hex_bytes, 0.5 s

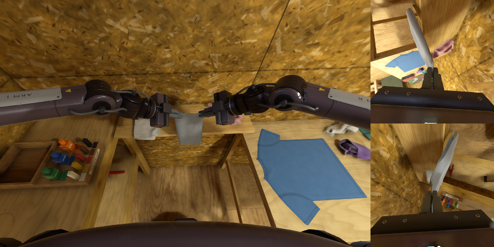R 68 427 383, -70 65 30, 5 46 -89, 3. L -24 431 381, 69 63 35, -4 -45 89, 2. Base. Head 0 52. Camera 1636, 0 79 62, 100 0 0

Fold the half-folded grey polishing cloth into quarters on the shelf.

8788468768AC7F6760F2B87A7BD88175F8008AAFFF800800800800800
